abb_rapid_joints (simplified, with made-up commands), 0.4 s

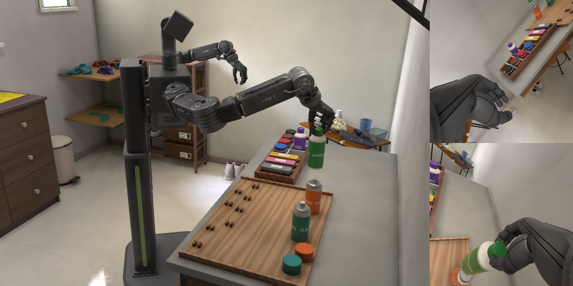R joints 111 80 -88 75 99 -77 -19, 504 -527 305, 0 -1 -100, 97 25 0, 23, tips 13 21 104, 20 56 105, 5 56 105, -8 36 47, -18 35 43. L joints 143 87 -124 114 -69 70 163, 429 330 273, 0 0 -100, -71 71 0, 15, tips 13 -25 105, 20 -53 105, 5 -54 105, -9 -34 55, -18 -33 50. Torso joints 682. Base. Camera -16 -1639 734, 15 92 -37, 99 -16 0
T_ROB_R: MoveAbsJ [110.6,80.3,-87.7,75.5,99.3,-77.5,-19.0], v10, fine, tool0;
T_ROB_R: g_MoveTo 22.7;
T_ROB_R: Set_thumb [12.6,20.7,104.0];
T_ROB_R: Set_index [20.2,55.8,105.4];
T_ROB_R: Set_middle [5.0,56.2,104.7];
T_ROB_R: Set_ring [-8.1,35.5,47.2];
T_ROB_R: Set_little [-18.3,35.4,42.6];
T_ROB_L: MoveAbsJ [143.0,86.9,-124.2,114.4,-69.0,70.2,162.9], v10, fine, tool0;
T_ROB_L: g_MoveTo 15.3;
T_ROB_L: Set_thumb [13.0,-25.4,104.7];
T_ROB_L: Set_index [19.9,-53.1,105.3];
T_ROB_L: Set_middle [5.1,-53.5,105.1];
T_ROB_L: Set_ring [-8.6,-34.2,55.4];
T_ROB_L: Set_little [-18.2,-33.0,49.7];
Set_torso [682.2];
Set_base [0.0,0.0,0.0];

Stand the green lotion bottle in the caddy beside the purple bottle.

T_ROB_R: MoveAbsJ [109.3,77.1,-92.0,94.5,93.5,-69.2,3.4], v300, fine, tool0;
T_ROB_R: g_MoveTo 8.2;
T_ROB_R: Set_thumb [14.7,41.5,97.1];
T_ROB_R: Set_index [18.4,44.0,101.6];
T_ROB_R: Set_middle [4.5,47.8,101.1];
T_ROB_R: Set_ring [-8.2,35.0,47.7];
T_ROB_R: Set_little [-17.8,34.5,43.1];
T_ROB_L: MoveAbsJ [143.1,87.0,-124.2,114.4,-69.0,70.2,162.9], v10, fine, tool0;
T_ROB_L: g_MoveTo 15.4;
T_ROB_L: Set_thumb [12.4,-24.9,104.0];
T_ROB_L: Set_index [20.1,-53.4,105.3];
T_ROB_L: Set_middle [5.0,-53.6,105.1];
T_ROB_L: Set_ring [-8.6,-34.3,54.8];
T_ROB_L: Set_little [-18.0,-33.1,49.8];
